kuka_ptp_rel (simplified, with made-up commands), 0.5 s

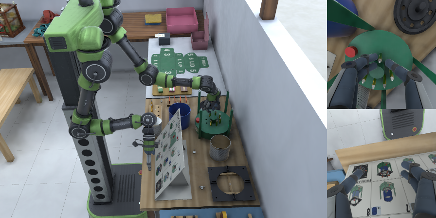R joints -1 -29 129 -41 -101 -92, 270 -289 139, 0 0 -100, 9 100 0, 87, tips 0 -53 146, 12 52 147, -12 52 147. L joints -15 26 68 -27 -68 -135, 651 110 125, -7 1 -100, 90 43 -6, 16, tips 0 17 145, 12 -16 147, -12 -17 147. Torso joints 727. Base. Camera 355 -1271 1327, 0 76 -65, 100 -3 -4

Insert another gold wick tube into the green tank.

R: GRIP(88.1)
L: PTP_REL {A1 -5.60, A2 -10.56, A3 21.47, A4 -4.86, A5 -13.78, A6 4.77}
L: GRIP(15.9)
